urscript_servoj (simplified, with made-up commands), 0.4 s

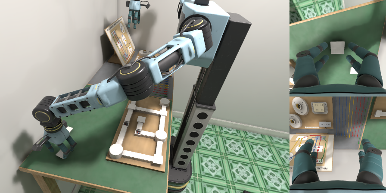R joints -17 128 26 121 -56 75 131, 390 -264 361, 0 0 -100, 0 100 0, 112, tips 19 -66 131, 19 66 131, -19 66 131, -19 -66 131. L joints 62 51 -87 47 -90 64 -20, 514 486 40, 0 0 -100, 97 -24 0, 48, tips 19 32 131, 19 -32 131, -19 -32 131, -19 32 130. Torso joints 812. Base. Camera 183 839 658, 6 -79 -62, -98 -15 10
right: servoj([-0.3027, 2.2387, 0.4531, 2.1147, -0.9824, 1.3121, 2.2925])
right: rq_move(0)
right: set_thumb([0.019, -0.066, 0.131])
right: set_index([0.019, 0.066, 0.131])
right: set_middle([-0.019, 0.066, 0.131])
right: set_ring([-0.019, -0.066, 0.131])
left: servoj([1.0832, 0.8986, -1.5120, 0.8146, -1.5639, 1.1249, -0.3407])
left: rq_move(145)
left: set_thumb([0.019, 0.032, 0.131])
left: set_index([0.019, -0.032, 0.131])
left: set_middle([-0.019, -0.032, 0.131])
left: set_ring([-0.019, 0.032, 0.130])
set_torso([0.812])
set_base([0.000, 0.000, 0.0000])

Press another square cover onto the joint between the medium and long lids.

left: servoj([1.0464, 0.8407, -1.5063, 0.7199, -1.5481, 1.0872, -0.3837])
set_base([0.000, 0.000, -0.0002])
